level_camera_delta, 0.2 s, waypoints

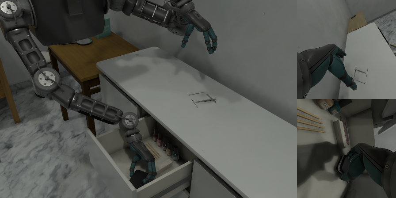R -35 889 774, -26 81 -53, 90 1 -44, 56, tips 14 11 124, 21 82 125, 4 83 125, -12 76 121. L 187 454 1037, 1 100 -4, -84 3 54, 96, tips 15 12 123, 21 -106 124, 4 -106 125, -13 -107 122. Camera 906, 0 56 83, 100 0 0

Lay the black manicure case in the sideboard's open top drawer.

R500500500500500500504t500497500i500503500m500503500r500504500 L500500500
